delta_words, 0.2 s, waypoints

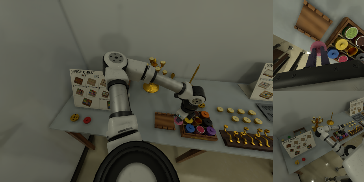R 256 561 277, 0 100 -1, 79 1 61, 14. Base. Head 0 48. Camera 697, 0 74 67, 100 0 0

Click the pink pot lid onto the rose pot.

R right 102 down 1 near 20 tipaway 0 close 14 B500500500 E501501
